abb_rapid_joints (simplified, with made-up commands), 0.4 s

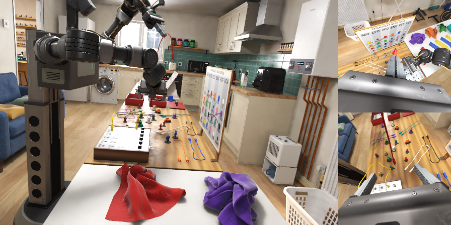R joints 97 46 -99 95 -43 41 57, 537 -156 1016, -14 78 -61, 98 17 0, 104. L joints 143 2 -100 87 -62 12 -22, 556 -71 1323, 64 -32 -70, -46 -89 -1, 2. Torso joints 704. Base. Camera 716 -1257 1215, -8 97 -23, 99 10 10
T_ROB_R: MoveAbsJ [97.0,45.6,-99.5,95.5,-43.5,40.9,57.2], v10, fine, tool0;
T_ROB_R: g_MoveTo 104.2;
T_ROB_L: MoveAbsJ [143.5,2.3,-99.6,87.1,-62.4,12.4,-21.6], v10, fine, tool0;
T_ROB_L: g_MoveTo 2.4;
Set_torso [704.5];
Set_base [0.0,0.0,0.0];

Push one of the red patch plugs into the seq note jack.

T_ROB_R: MoveAbsJ [97.0,45.5,-99.4,95.5,-43.5,40.8,57.2], v10, fine, tool0;
T_ROB_L: MoveAbsJ [144.1,-1.4,-97.8,83.3,-62.2,14.8,-22.1], v100, fine, tool0;
T_ROB_L: g_MoveTo 0.0;
